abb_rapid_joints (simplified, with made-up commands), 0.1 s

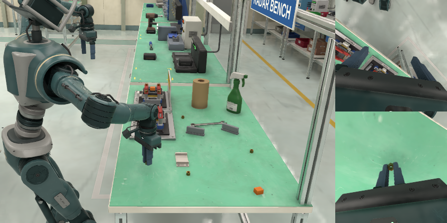R joints 72 92 -94 125 -103 71 -153, 302 -397 893, 1 0 -100, -12 99 0, 13. L joints -15 127 37 123 -51 84 -132, 328 256 1162, 0 0 -100, 0 100 0, 110. Torso joints 430. Base. Camera -307 -1458 1619, 50 77 -39, 84 -54 3
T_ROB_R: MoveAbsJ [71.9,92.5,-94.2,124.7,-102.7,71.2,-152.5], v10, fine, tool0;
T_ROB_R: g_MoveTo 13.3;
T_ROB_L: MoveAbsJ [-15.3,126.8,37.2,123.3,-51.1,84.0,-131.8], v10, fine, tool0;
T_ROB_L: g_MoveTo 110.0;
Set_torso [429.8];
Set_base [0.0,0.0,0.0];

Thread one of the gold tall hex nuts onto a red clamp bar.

T_ROB_R: MoveAbsJ [74.1,89.5,-90.9,126.5,-100.5,76.4,-151.6], v200, fine, tool0;
T_ROB_R: g_MoveTo 0.1;
T_ROB_L: MoveAbsJ [-15.4,126.9,37.1,123.2,-51.1,83.9,-131.8], v10, fine, tool0;
